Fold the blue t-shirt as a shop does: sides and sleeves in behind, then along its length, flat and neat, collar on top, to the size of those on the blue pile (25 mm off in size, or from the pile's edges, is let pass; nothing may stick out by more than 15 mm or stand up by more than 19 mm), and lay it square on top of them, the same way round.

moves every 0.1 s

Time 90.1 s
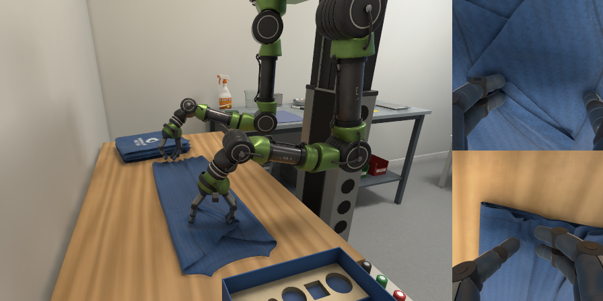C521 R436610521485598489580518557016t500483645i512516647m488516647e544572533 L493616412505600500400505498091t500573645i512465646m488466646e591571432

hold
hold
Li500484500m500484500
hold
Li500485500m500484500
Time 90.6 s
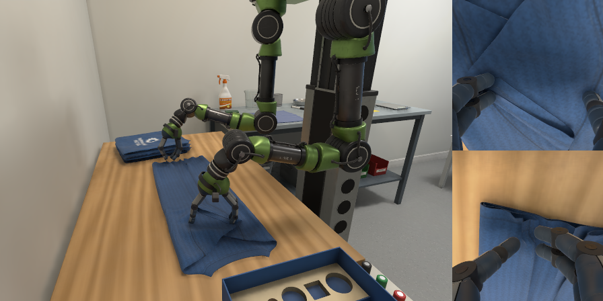C521 R436610521485598489580518557016t500483645i512516647m488516647e544572533 L493616412505600500400505498104t500573645i512452647m488453647e591571432

Li500490500m500489500
hold
hold
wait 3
Li500493500m500493500
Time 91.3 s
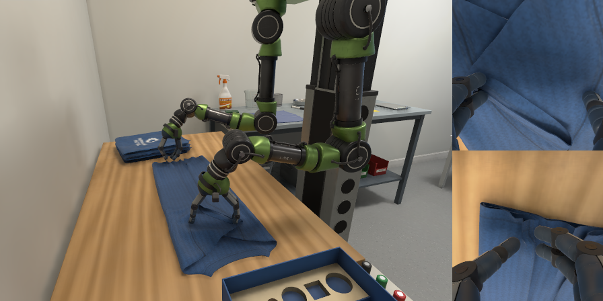C521 R436610521485598489580518557016t500483645i512516647m488516647e544572533 L493616412505600500400505498111t500573645i512445647m488446647e592571432

Li500496501m500496501
Li500497501m500496501
Li500497501m500496501
Li500496500m500495500
Li500495500m500495500
Li500495500m500494500
Li500495500
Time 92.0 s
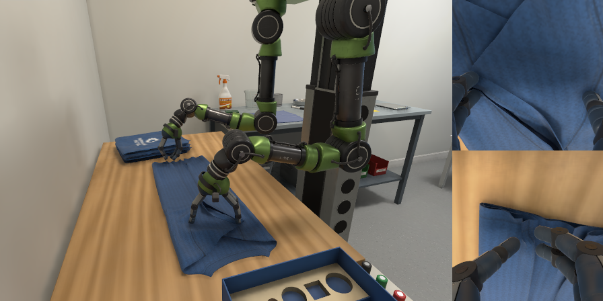C521 R436610521485598489580518557016t500483645i512516647m488516647e544572533 L493616412505600500400505498121t500573645i512435648m488436648e592571432

Li500495499m500494499
Li500494499m500494499
Li500494499m500494499
Li500495499m500494499
